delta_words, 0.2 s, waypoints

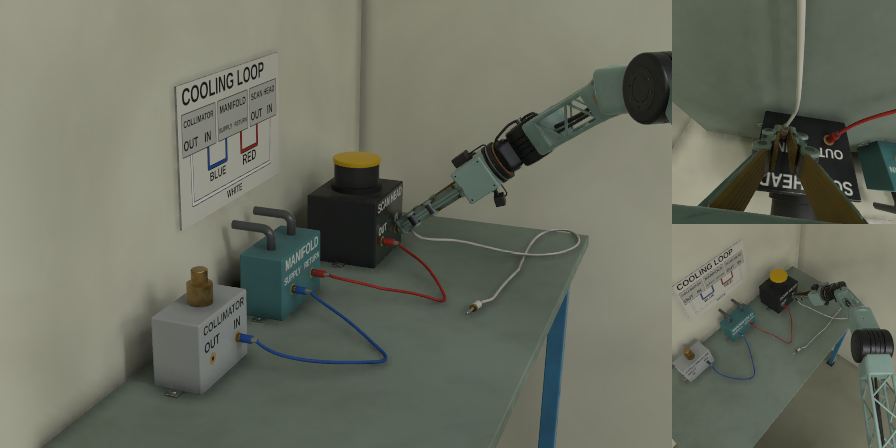R 172 718 2165, -74 63 25, -32 -1 -95, 13. Base. Camera 787, 0 32 95, 100 -1 0

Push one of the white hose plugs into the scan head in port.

R left 8 away 3 tipaway 1 close 13 B500500500
